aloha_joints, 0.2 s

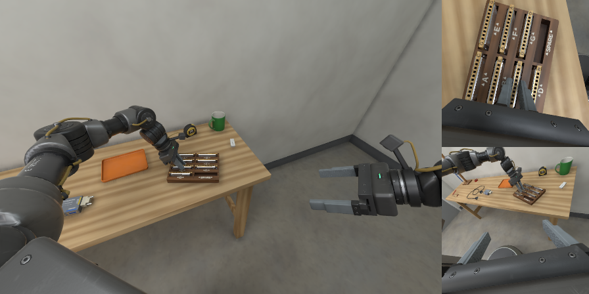R joints 68 46 -47 129 -64 8 -81, 446 -92 306, 9 83 -56, 97 -21 -15, 110. L joints 68 51 -78 68 -66 10 -144, 589 406 38, 16 -39 -91, -93 -37 0, 16. Torso joints 689. Camera 128 31 653, 69 28 -66, 37 -93 0
[1.195, 0.898, -1.361, 1.185, -1.149, 0.170, -2.518, 0.15, 1.182, 0.798, -0.828, 2.246, -1.110, 0.139, -1.413, 1.00, 0.689]

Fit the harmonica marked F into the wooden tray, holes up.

[1.194, 0.897, -1.362, 1.182, -1.147, 0.171, -2.519, 0.28, 1.182, 0.797, -0.829, 2.245, -1.110, 0.139, -1.413, 1.00, 0.689]
